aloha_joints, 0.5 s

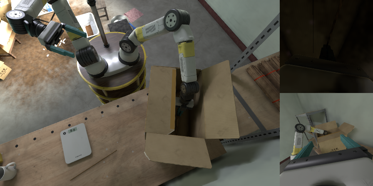R joints 5 -49 -19 125 51 76 101, 278 -137 1408, 62 75 -22, 78 -63 3, 110. L joints 42 36 38 99 -30 40 -25, 651 273 939, 23 -15 -96, 54 84 0, 4. Camera 818 -45 1924, -38 13 -92, 38 92 -3
[0.735, 0.635, 0.658, 1.728, -0.515, 0.706, -0.440, 0.04, 0.085, -0.858, -0.335, 2.178, 0.886, 1.320, 1.761, 1.00]

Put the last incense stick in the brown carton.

[0.735, 0.635, 0.659, 1.727, -0.515, 0.707, -0.441, 0.33, 0.085, -0.858, -0.335, 2.178, 0.886, 1.320, 1.761, 1.00]
